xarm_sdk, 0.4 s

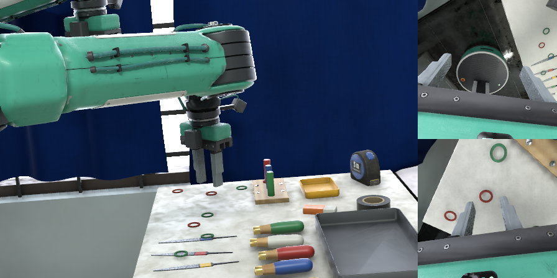R 731 -95 36, 1 0 -100, -18 -98 0, 40. L 587 51 275, 0 0 -100, 0 -100 0, 110. Camera -387 -956 466, 77 59 -24, 59 -80 -8
right.set_servo_cartesian([731.4, -95.0, 35.5, -179.9, -0.3, -10.2])
right.set_gripper_position(311)
left.set_servo_cartesian([586.8, 50.7, 275.5, -179.9, 0.1, 0.0])
left.set_gripper_position(850)

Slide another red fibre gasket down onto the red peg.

right.set_servo_cartesian([734.6, -94.0, 15.6, -179.9, -0.3, -10.2])
left.set_servo_cartesian([586.9, 50.6, 275.4, -179.9, 0.1, 0.0])
